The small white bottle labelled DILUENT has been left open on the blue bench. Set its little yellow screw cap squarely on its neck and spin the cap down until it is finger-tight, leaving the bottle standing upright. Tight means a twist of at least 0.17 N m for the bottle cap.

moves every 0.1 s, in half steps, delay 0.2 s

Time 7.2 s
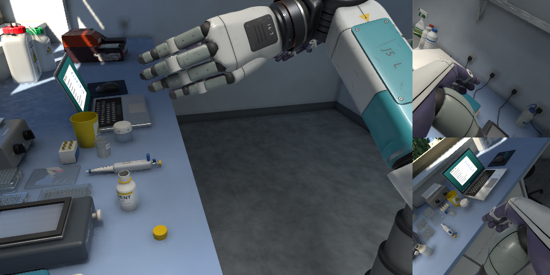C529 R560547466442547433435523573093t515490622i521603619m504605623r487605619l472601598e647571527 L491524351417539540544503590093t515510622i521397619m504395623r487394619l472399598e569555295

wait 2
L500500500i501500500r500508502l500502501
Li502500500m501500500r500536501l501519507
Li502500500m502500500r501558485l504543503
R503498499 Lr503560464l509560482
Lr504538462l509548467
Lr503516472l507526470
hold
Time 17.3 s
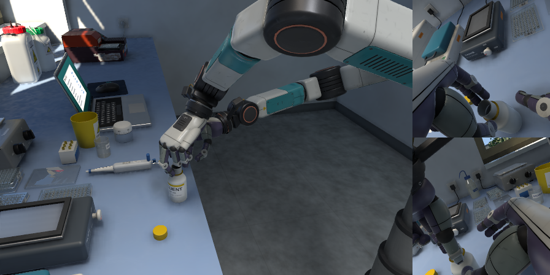C529 R487602416469542415405486528057t515511622i521583623m504584623r488584620l472585605e598578485 L483603402500600500573500569034t514478622i524429623m506429623r492471569l483469560e535510358

Lr500499503l500498504
Lr500500502l500499502
Lr500500502l500499502
L501496498r500500502l500499502
L501490498499498502500
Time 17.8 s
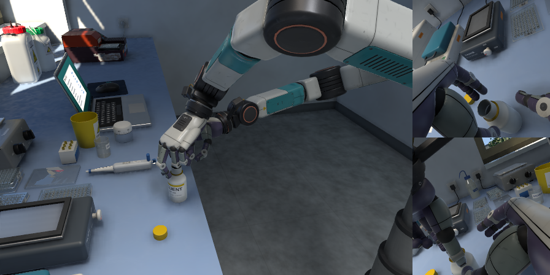C529 R487602416469542415405486528057t515511622i521583623m504584623r488584620l472585605e598578485 L483603402500600500573500569050t515485622i524420623m506420623r492469576l482468568e535510358

L502472497502494508500
L504456491504490517500l500500501
L505456456503486521500
L506470421504484524500
L505498403504484524500l500500501
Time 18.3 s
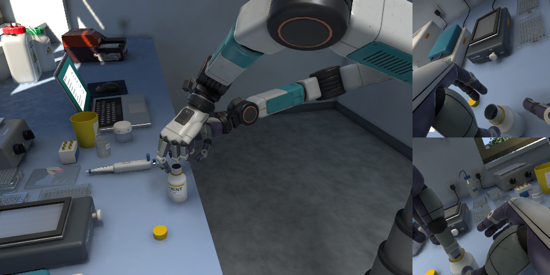C529 R487602416469542415405486528057t515511622i521583623m504584623r488584620l472585605e598578485 L483597401493600501570504572050t515486622i524420623m506420623r492469578l482467570e536507356

L506522406504484524500
L506536421504484524500
L506540439504484524500
L505534456504486519500
L503524469502490516500
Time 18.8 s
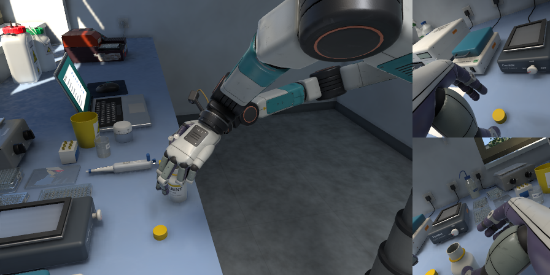C529 R487602416469542415405486528057t515511622i521583623m504584623r488584620l472585605e598578485 L484598377470596502555515582050t515485622i524420623m506420623r492469578l482467570e540508337

L502512482501494510500
L500504496501498503500
hold
hold
hold
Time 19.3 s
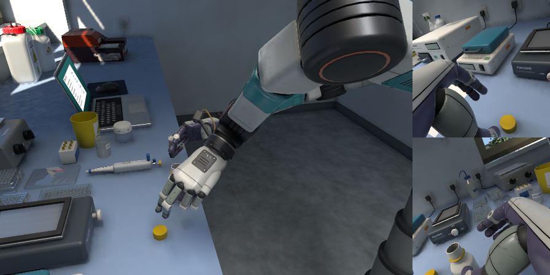C529 R487602416469542415405486528057t515511622i521583623m504584623r488584620l472585605e598578485 L484604370459591501547519586050t515485622i524420623m506420623r492469578l482468570e540513334

hold
hold
L502498501
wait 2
R497512491 L487512501499500490500
R494524480 L476528501500500478500
R491530473 L468538498499500473500
R489534469 L465540499498500470500
R490530465e476482463 L471540500499500468500
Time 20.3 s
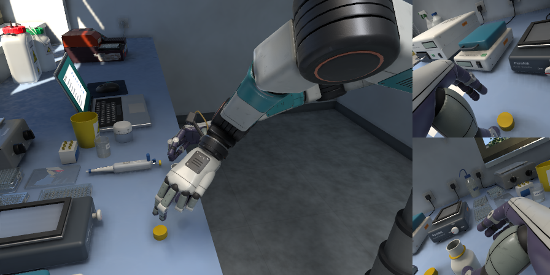C529 R486604413469542415405486528057t515511622i521583623m504584623r488584620l472585605e597579482 L482607370467594501548516586050t515485622i524420623m506420623r492469578l482468570e538514336

R488528466500502500500e467456467 L478542500499500468500
R487524475e468456465 L487540501500500474500
R489518481e480480465 L494534501500500481500
R494512484e490498472 L500524500499500490500
R498510489e496502481 L500516500
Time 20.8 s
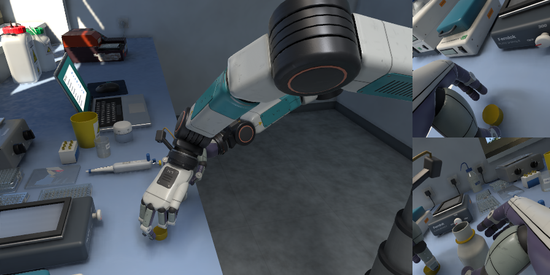C529 R483613405468542415405486529057t515511622i521583623m504584623r488584620l472585605e590572473 L475619370495600500550502586050t515485622i524420623m506420623r492469578l482468570e534520345

R500504493e498502489 L500506500
Re500502496 L501502498500500500500
hold
R500500500 L502498501
hold
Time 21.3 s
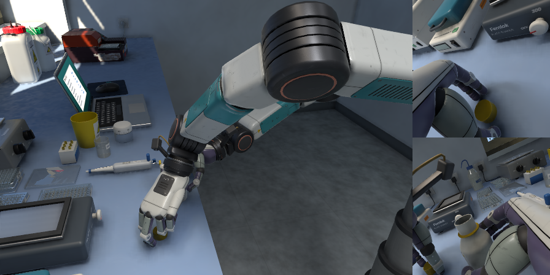C529 R482615402468542415405486529057t515511622i521583623m504584623r488584620l472585605e589571468 L475623370500600500551500586050t515485622i524420623m506420623r492469578l482468570e533523347

hold
Ri500501499m500499500r500499500l500499500 Lt500499500m500502500
Rt500503500i500498499m500495500r500496500l500496501 Lt500495500i500503500m500505500
Ri500496500r500496500 Lt500492500i500506500m500509500
Rt500503500i500493500m500495500r500495500l500499500 Lt500489500i500509500m500510500
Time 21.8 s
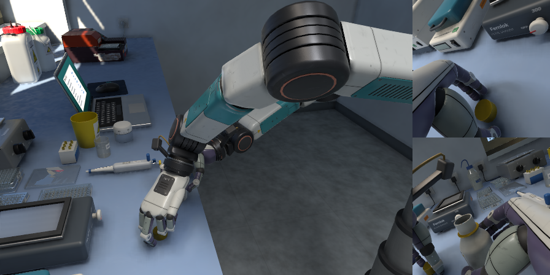C529 R482615402468542415405486529057t515511622i521583623m504583623r488584620l472585606e589571468 L475623370500600500551500586050t515485622i524420623m506421623r492469578l482468570e533523347

Rt500503500i500493500m500495500r500495500l500498501 Lm500506500
Rt500503500m500495500r500495500 Lt500497500i500507500m500505500
Rt500503500i500495500m500496500r500494500l500499500 Lt500497500i500505500
Rt500503500m500496500r500494500l501497501 Lt500497499m500503499r500500499
Rt500499500i500502500m500496500r500494500l501495501 Lt501491497i499504499m500505498r500501496l501501498
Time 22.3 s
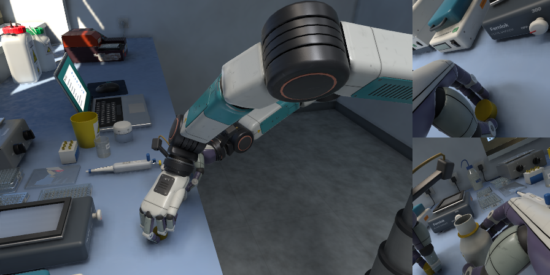C529 R482615402468542415405486529045t515515622i521575623m504575623r488576620l472581607e589571468 L475623370500600500551500586029t515475622i524430623m506431623r492469578l482468570e533523347

Rm500496500r500494500 Lt500493497m500504498l502501496
Rt500502500i499499500m500501500r500498500l500495501 Lt500493498i499504499m500505498r500501496
Rt500510499i499495500m500500499l500494500 Lt500492498m500506498r500501496l502501496
Rt501515497i500492499m500498499 Lt501490498i500505499m500507498r500501496l501501496
Rt501516497i500492499m500496499r500498499 Lr500501496l501501496
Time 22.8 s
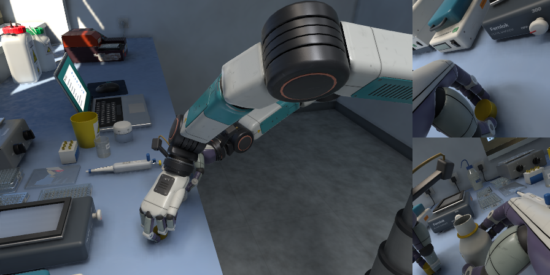C529 R482615402468542415405486529044t515515622i521576623m504571623r488568620l473575608e589571468 L475623370500600500551500586025t515473621i524434623m506433623r492469575l483469567e533523347

Rt501515497i500491499m500494499r500495499 Lt501489497r500501496l501500496
Rl500499500 L501488498501500503500r500501496l501500496
Rr500496499 L501472498501498506500t500490498i499503500r500501496
Rm500496499 L503452499503496507500t500491498r500501496l500500498
L502434501503496509500m499506499r500500496l500499498
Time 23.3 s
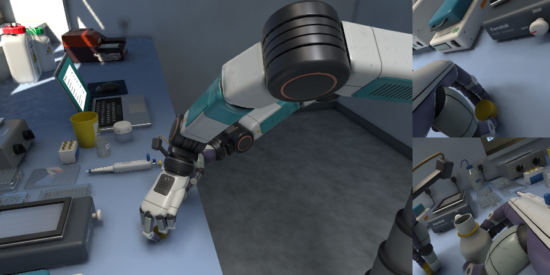C529 R482615402468542415405486529040t516518622i521573623m504572623r487568620l473570607e589571468 L475622370499600500550500586024t515473622i524435623m507433623r492471570l483470561e533522346

L504418505503496509500t500493498i499503499m499505499l500499499
L507408512503496509500t500495499i500502499m500504499l501500501
L513414535503496509500r500499501l501500504
L520430558502496508500t500495499i500501500r499499502l500500505
L523458579502496508500r499499502
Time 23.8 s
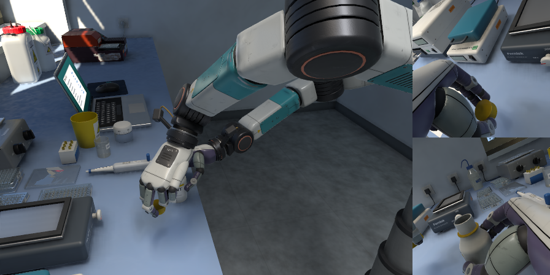C529 R482615402468542415405486529040t516517622i521573623m504571623r487568619l473570607e589571468 L476603372490599503547502588025t515473622i524434623m506433623r492471566l483469557e538513339

L527486591503494509500t501493499i499502500
L527504584503494509500t501494499r500500499
Rt499516497r501498500 L522514569502496508500t500495499r500500499e486514548
L517514551503498507500t500496499i500501500m500503499r500501500l501500502e486526529
L512510536503498507500t500497499r500500501l501500503e491516521
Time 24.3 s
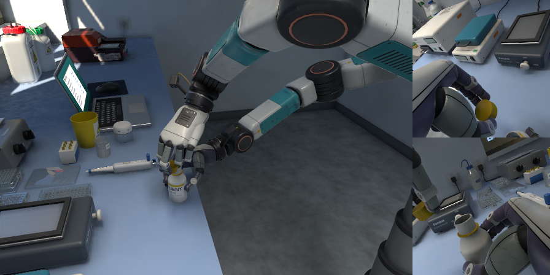C529 R482615402468542415405486529040t516517622i521573623m504571623r487568619l473570607e589571468 L482594393481598505543503590025t515474622i524434623m507433623r492470569l483469561e537506352

L509504520r500500502l500499504e495508511
Lt500498499i500500499m500502499r500499502l500499504
Lr500499502l500499504
Lr500499502
Lt500493499i500502500m499504499r500500501
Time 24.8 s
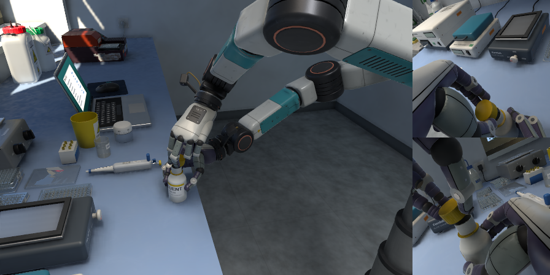C529 R482615402468542415405486529040t515518622i521573623m504572623r488568620l473570607e589571468 L484596401477597506541504591026t515474622i524434623m507433623r492470572l482469564e535510357

Lt501488497i499505500m499506498r500501497l501500499
Lt501484495i499508499m499509497r500501496l501501496
R503500499 Lt501486496r500501496
Lt500490498i499505499m500507498r500501496l501500496
R502500501 Lt500494499i499503500m501505499r500501496l501500497
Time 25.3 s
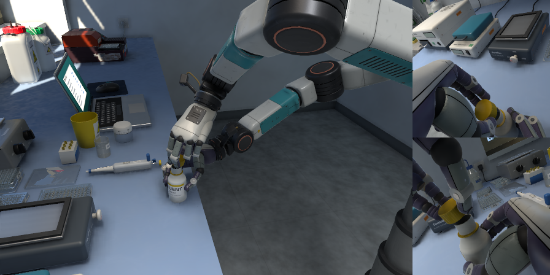C529 R482615402468542415405486529040t515518622i521573623m504572623r488568620l473570607e589571468 L484596401477597506541504591024t515473622i524434623m506433623r492470573l483469565e535510357

Lt500495499i500502500m501504499r500501496
L500500500t500495499m500503499r500500497l500500501
L500504500t500496499i500502499r499499500l500500502
L501512503t500497499i499501499m500503499r499499502l500499504
L498514503m500502499r499499503l500499504
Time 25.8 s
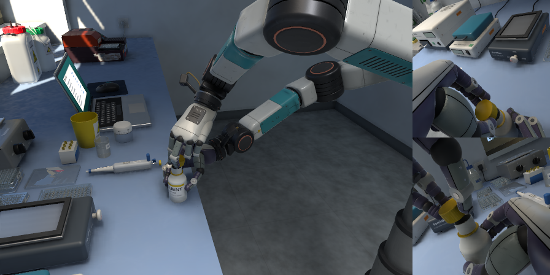C529 R482615402468542415405486529040t515518622i521573623m504572623r488568620l473570607e589572468 L484596401477597506541504591025t515474622i524434623m506433623r492471568l483469560e535510357

L496508502t500497499r500500503l500499505
L493502503500496496500t500495499m500503499r500500502
L493500503498490484500t501492498i500503500m500504499r500500499l501500501
L493504503495488475500t501490498i500504500m500505499r500501496l501500498
L494506501492492471500l501500496
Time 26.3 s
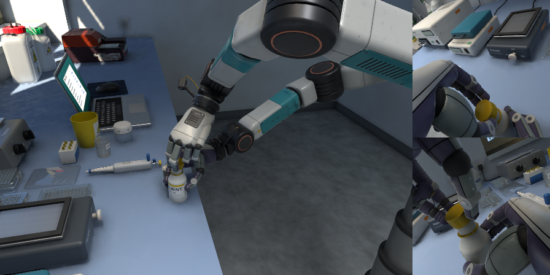C529 R482615402468542415405486529040t515518622i521573623m504572623r488568620l473570607e589572468 L483599402478597506540503592026t515474622i523434623m506433623r492470573l482469565e534512359

L494508501495498475500t500493498r500501496l501500496
L497510501497500486500t500495498i499503499m500504498r500500496l501500498
L501508498499500494500t500496499i499502499l501500501
Lm500503499r500499500
L502502501i500502500r500499501l500500503
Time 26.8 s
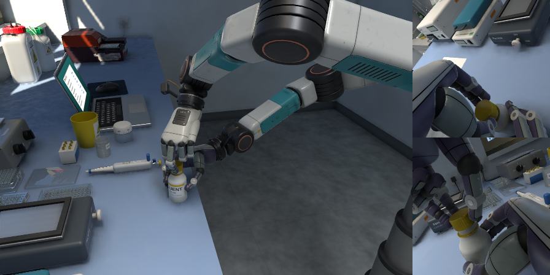C529 R482615402468542415405486529040t515518622i521573623m504572623r488568620l473570607e589572469 L483601402499600500535500594025t515474622i524434623m506433623r492471569l483469561e532516365

Lt501493498m500504499
Lt501492498i500504499r500500498l501500501
Rt501522494i499488498m501493498r500496499 L500500500500512500500t501487496i499507498m500508497l501500500
Rt502530491i499484497m501491498 L500500500500538500500t502478492i498512497m499513495r500501497l501500499
Ri499483497 L501502498500566500500t503471488i498515496m499516494r500501496l501500498
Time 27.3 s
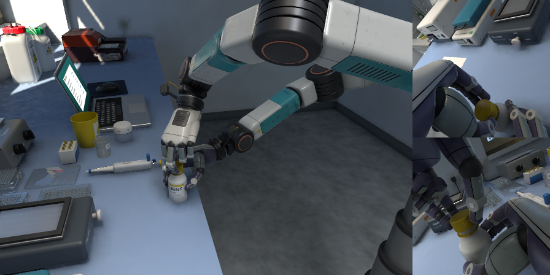C529 R482615402468542415405486529040t515518622i521573623m504572623r488568620l473570607e589572469 L483601402500600500535500594024t515473622i524434623m506433623r492470570l483469562e532516365

Rt501531490i500482497m500490498r500495499l500498500 L501502498500588500500t502473490i498514497m499514495r500501496l501500497
Rm500490497 L503500499500602500500t502473489i498514496r500500496l501500497
Ri500482496 L503502499500606500500t502471488i498515496m500514494r499500496
L503502499501606498500
L503502499501606498500m500515494
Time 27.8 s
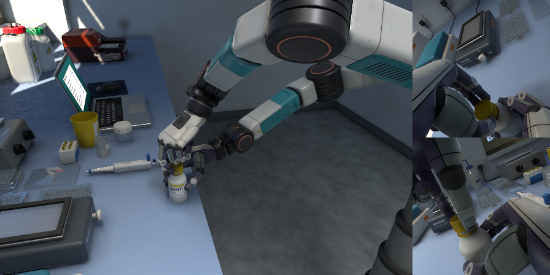C529 R482615402468542415405486529039t516518622i521573623m504571623r487568620l473568607e589572468 L483601402500600500586500551022t516472622i524435623m505435623r492471566l483469558e535512351

L501502498502596501500
L501502498502578501500e518502457
L501502498501564498500e513478492
L501502498499558497500
L499502497500550500500
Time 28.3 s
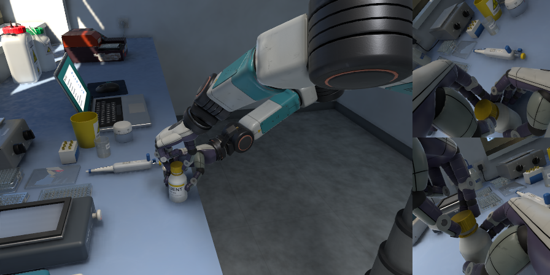C529 R482615402468543415405486529039t516518622i521572623m504571623r487567620l473568607e589572469 L483602402499600500593501462022t516472622i524435623m505435623r492471564l483469557e541513330

L498502496500544500500
L498502499500540500500
L500502500500540500500
L499502497498546499500
L499502497498552499500e494556484
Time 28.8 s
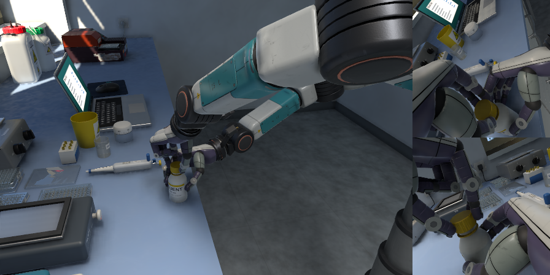C529 R482615402468542415405486529039t516518622i521572623m504571623r487567620l473568607e589572469 L483602402499600500565501424022t515472622i524436623m505435623r492471564l483469557e543513328

L499502497500548500500e490536501
L501502498500540500500
L501502498500526500500e492512509
hold
Rt500532489 L500500500
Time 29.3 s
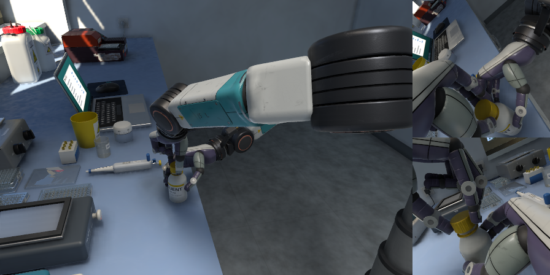C529 R482615402468542415405486529039t516518622i521572623m504571623r487567620l473568607e589572468 L483602402499600500527500404022t515472622i524436623m505435623r492471564l483469557e541526324

hold
Lt501476491i497513496m500512495l501500500
Lt500490497i499506499m500505498r500500499l501500500
Lt500501500i501500500m500499500r500500501l500500501
Li501499500r500500501l500500501
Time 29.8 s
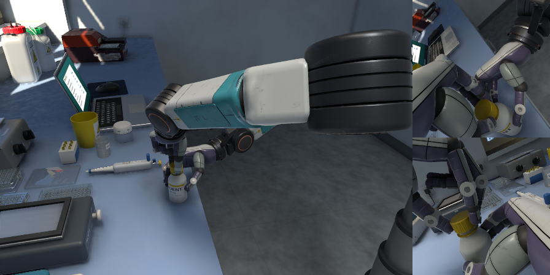C529 R482615402468542415405486529039t516518622i521572623m504571623r487567620l473568607e589572468 L483602402499600500523500403022t515472622i524436623m505435623r492471564l483469557e541526325

Lm500499500r499500500
Lt500500499i499499500r500500499
Lt500502500i499498500m500498500l501500500
Lt500505500i499493500m500494500r500500502l500500502
L500500500t499508500i500490500m500491500r499499505l500500506
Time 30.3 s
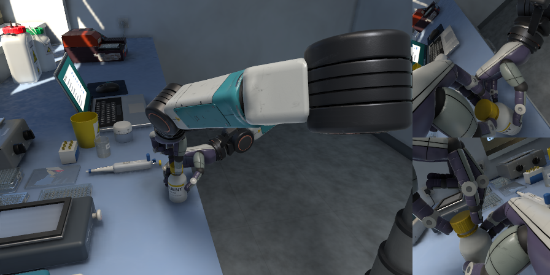C529 R482615402468542415405486529039t516518622i521572623m504571623r487567620l473568607e589572468 L483602402499600500523500403026t516474622i525433623m505433623r492471565l482469558e541526325

Lt499505500i500493500r499499505l500500505
Lm501497500l500499508
Lr500499503
Lr500499503l500498505
Lr500499503l500498504
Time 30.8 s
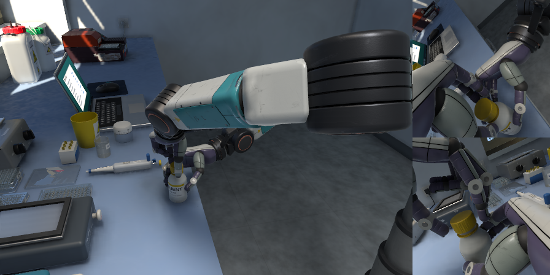C529 R482615402468542415405486529039t516518622i521572623m504571623r487567620l473568607e589572468 L483602402499600500523500403042t515481622i524424623m506424623r491470571l482469563e541526325

Lr500499503l501499502e500510496
Lr500499503l501499502e500520493
L501500498498486499500
L501500498498460499500r500500502
L502498501502446501500l500500501e510464495
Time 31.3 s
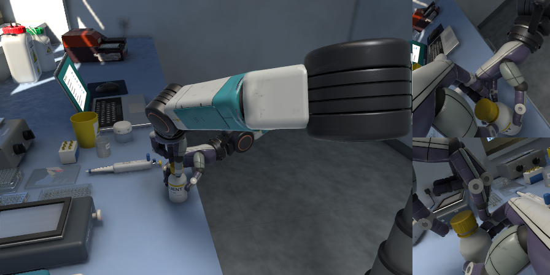C529 R482615402468542415405486529039t516518622i521572623m504571623r487567620l473568607e589572469 L483602402499600500523500403042t515481622i524424623m506424623r492469576l482468569e541528324

L502498501502448501500
L500498500500452500500
L501498503500452500500l500500501e502444530
L502498501501452498500e500466522
L501500498501450498500
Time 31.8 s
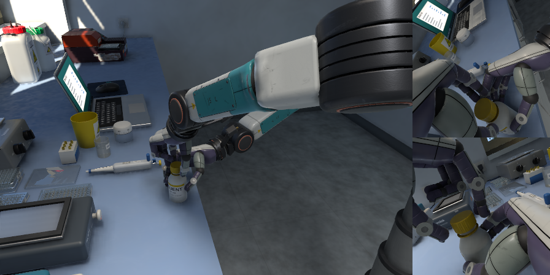C529 R482615402468542415405486529039t516518622i521572623m504571623r487567620l473568607e589572469 L483602402500600500562500422042t515481622i524424623m506424623r492469578l482468570e543517325

Rt499532489r501495499 L498500499500446500500
L499498502499444502500
L499498502500432500500
L500498500500416500500
L499500502500408500500
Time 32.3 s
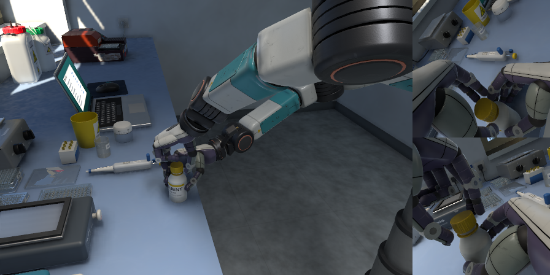C529 R482615402468542415405486529039t515518622i521572623m504571623r488568620l473568607e589572469 L483602402500600500592500460042t515481622i524424623m506424623r492469578l481468570e542512331

L501500503500404500500
L500500500500404500500e477506580
L500500500500406500500
L500500500500404500500
L502498501500406500500
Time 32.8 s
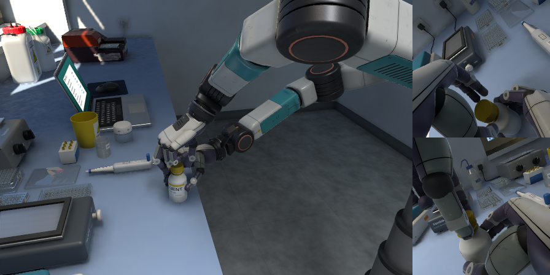C529 R482615402468542415405486529039t515518622i521572623m504571623r488568620l473568607e589572469 L483602402500600500590500545042t515481622i524424623m506424623r492469578l481468570e536511349

L502498501498418499500
L500500500498436499500
L500500500500462500500
L500498500500486500500
hold
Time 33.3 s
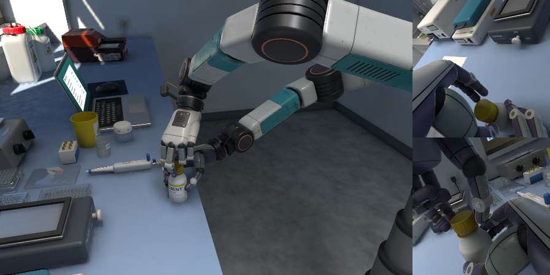C529 R482615402468542415405486529039t515518622i521572623m504571623r488568620l473568607e589572469 L483602402500600500529500596042t515481622i524424623m506424623r492469578l481468570e532516367

hold
hold
Li500502500m500501500
Lt500496500i500505500m500505500
Lt500493500i500506500m500506500
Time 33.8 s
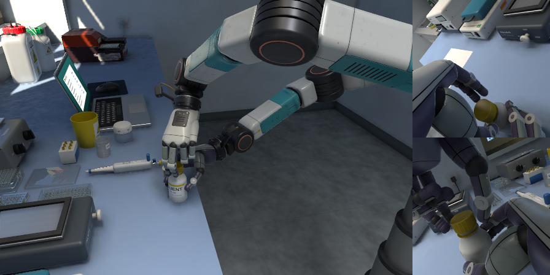C529 R482615402468542415405486529039t515518622i521572623m504571623r488568620l473568607e589572469 L483602402500600500523500597042t515481622i524424623m506424623r492469578l481468570e532517368

Lt500496500i500506500m500506500
Lt500496500i500505500m500505500
Lt500497500
Lt500496500
Lt501500500i500502500
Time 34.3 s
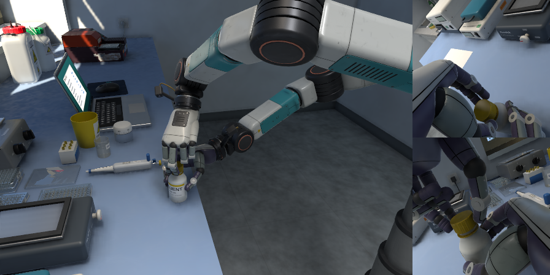C529 R482615402468542415405486529039t515518622i521572623m504571623r488568620l473568607e589572469 L483602402500600500523500597030t515476622i524432623m506431623r492469578l481468570e532517368

Lt501495498i499504499m500505498r500500498l501500499
Lt501489497i499507499m500507498r500501496l501501496
Lt501487496i499507498m499508497l502501496
Lt501487496r500501496l502501496
Lt501488497r500501496l502500496
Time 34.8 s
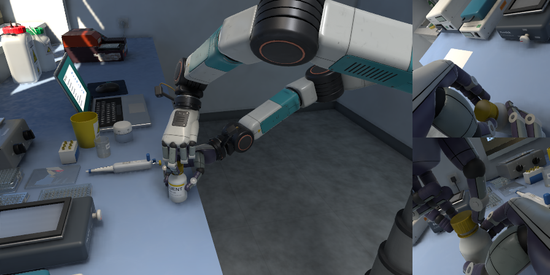C529 R482615402468542415405486529039t515518622i521572623m504571623r488568620l473568607e589572469 L483602402500600500523500597025t515474621i524435623m507433623r492469577l482468569e532517368

Lt501488497r500501496l501501496
Lt501487497i499506499r500501496l501501496
Lt501486496i499507499r500501496l500501496
L503500499500520500500t502478491i498511497m500512495r500501496
L501500498500546500500t502473489i498514496m500515494r500501496l500500498e503488466
